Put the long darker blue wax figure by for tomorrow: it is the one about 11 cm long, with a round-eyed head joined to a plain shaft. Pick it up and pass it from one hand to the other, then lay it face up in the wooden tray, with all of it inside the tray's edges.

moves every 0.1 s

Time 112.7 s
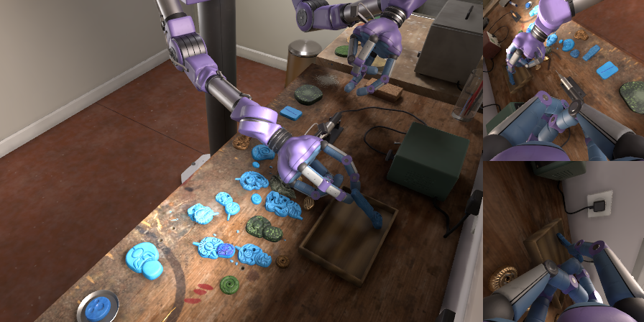C544 R558652383573530439462445426000t500536616i525500678m505531681r521499636 L571626460447571454422481560000t500464614i479501636m500463679r463501679

R508502495502501501500 Lt500502508
R506503496503500502500t500498506
R503504498505500504500
R501504500506501506500
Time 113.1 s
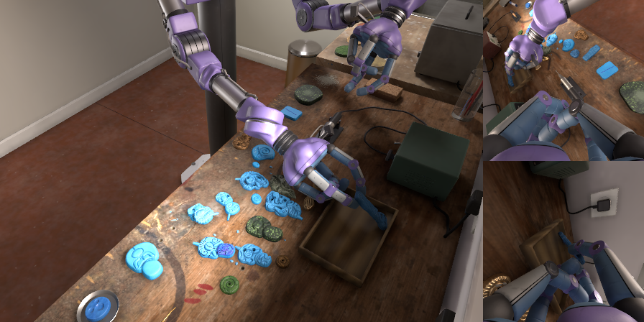C544 R560654381572535440463447424000t500537615i525500678m505531681r520500637 L571627460447571454422481560000t500463616i479501636m500463679r463501679

R499505502507501507500
R497505502508500508500t500498507
R495506502508500509500 Lt500503506
R496505502507500508500
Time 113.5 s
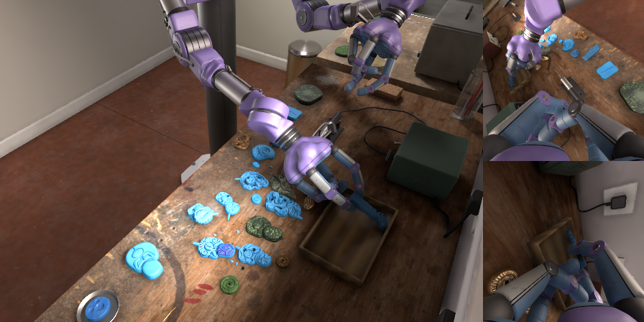C544 R559657382567549444468451419000t500537616i525500678m505531681r521500636 L571627460447571454422481560000t500463614i479501636m500463679r463501679

R497504502505500506500 Lt500503507
R498502501503500504500
Rt500497506
R501500500t500497506 Lt500502507
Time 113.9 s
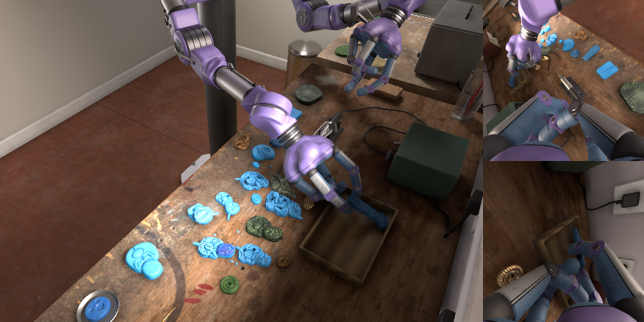C544 R558658383564556447471454416000t500537615i525500678m505531681r520500637 L571626460447571454422481560000t500463615i479501636m500463679r463501679

hold
R500500500
R499500500501500501500t500498507 Lt500503507
R498501501502500502500 Lt500503506
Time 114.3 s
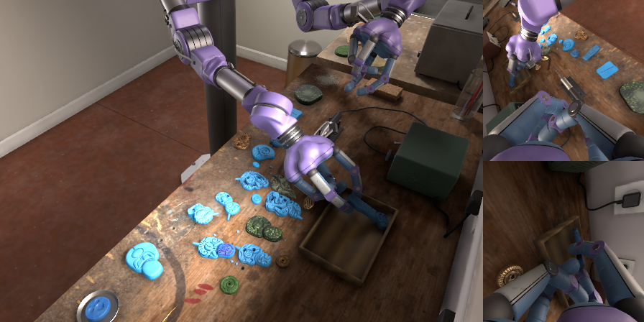C544 R558658383564556447471454416000t500536615i525500678m505531681r521500636 L571626460447571454422481560000t500463615i479501636m500463679r463501679

R497502501503499504500
R496503502505498507500 Lt500503507
R496503502507498508500
R496503503507498509500t500497506
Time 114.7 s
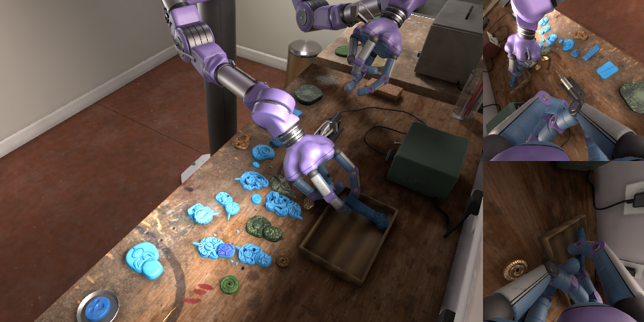C544 R557659383560565452477457413000t500537615i525500678m505531681r520500637 L571627460447571454422481560000t500463615i479501636m500463679r463501679

R496503503507498509500t500497506 Lt500502507
R497502502507497509500
R497502501506498508500
R498502501505499506500t500498507
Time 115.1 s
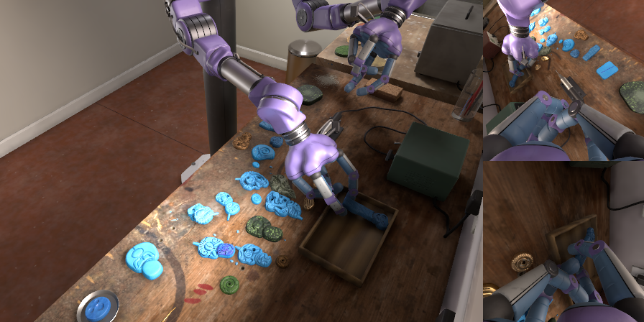C544 R555661385553575461484463408000t500536614i525500678m505531681r521500636 L571627460447571454422481560000t500463615i479501636m500463679r463501679

R499502502503500504500t500498507 Lt500503506
Rt500498507
Lt500503507
hold
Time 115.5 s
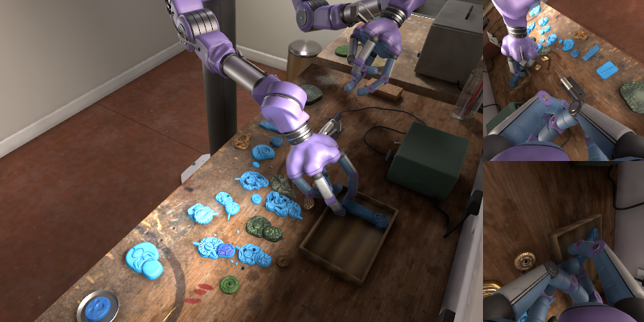C544 R555662385550578463486465407000t500537615i525500678m505531681r520500637 L571627460447571454422481560000t500463615i479501636m500463679r463501679

Rt500497506
hold
R500501500
R500502500t500498507
Lt500502507
Rt500498507 Lt500503506
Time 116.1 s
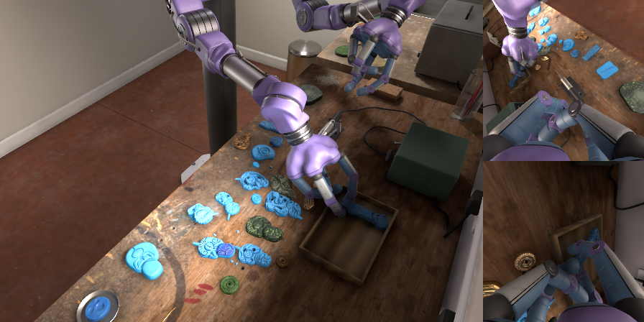C544 R555662385550578463486465407000t500537615i525500678m505531681r521499636 L571626460447571454422481560000t500463615i479501636m500463679r463501679

hold
Lt500503507
hold
Rt500497506i506500499m495506499 Lt500502508
hold
Ri506500499m494506499
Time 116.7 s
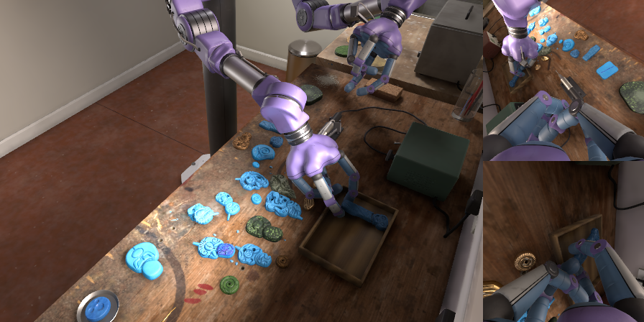C544 R555662385550578463486465407000t500536614i529500678m502535680r521500636 L571627460447571454422481560000t500463616i479501636m500463679r463501679

Rt500498507i508500501m496506499
Ri509500502m499506499 Lt500503506
Rt500498507i508500501m500503499 Lt500503506
Rm501501500
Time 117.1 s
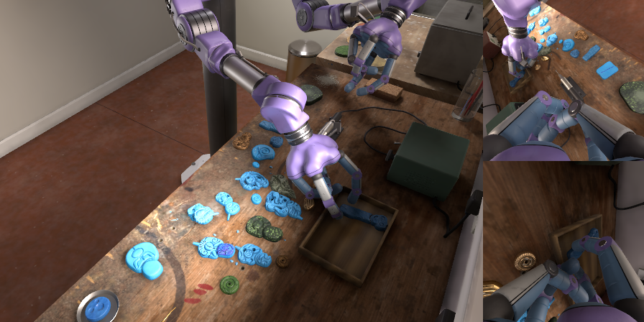C544 R555662385550578463486465407000t500537615i538500679m499541679r521499636 L571627460447571454422481560000t500463614i479501636m500463679r463501679

Rm501499500
Lt500502508
hold
Rt500497506
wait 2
R500501497497493501500t500498507 Lt500503506
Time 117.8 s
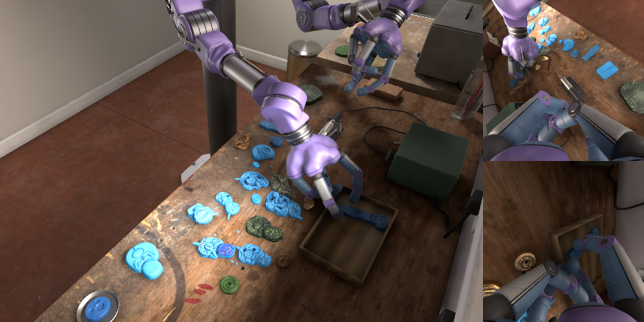C544 R555662385550578463487465407000t500536614i540500679m500540679r521499636 L571626460447571454422481560000t500463615i479501636m500463679r463501679

R500501495494486503500 Lt500503506
R499501493493483503500t500498507
R500501495493484503500
R500500496495490502500 Lt500502508
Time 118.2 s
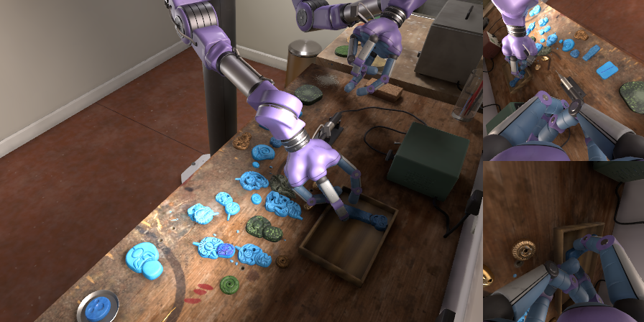C544 R555662383555577467509455411000t500537614i540500679m500540679r520500636 L571626460447571454422481560000t500463614i479501636m500463679r463501679

hold
R500500500t500497506
Lt500503506
Rt500497506
Rt500498507i494500501m500494501 Lt500503506
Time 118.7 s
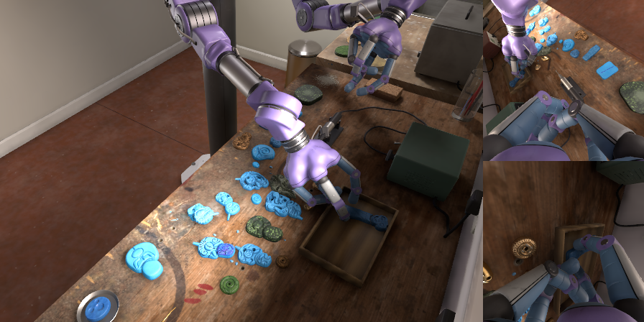C544 R555662383555577467510455411000t500536614i540500679m500540679r521499636 L571627460447571454422481560000t500463614i479501636m500463679r463501679

Rt500498508 Lt500503506
Ri494500501m500494501
Ri493500500m500492500
Ri492500499m500492499 Lt500502508
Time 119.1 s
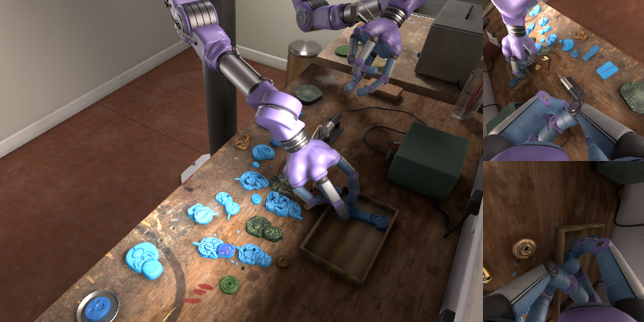C544 R555662383555577467510455411000t500537615i533500680m500533680r520499636 L571627460447571454422481560000t500464614i479501636m500463679r463501679

Rt500498506i494500499m500494499
Rm500495498
Rt500497506i496501499m500494498
Ri494501499m500493498
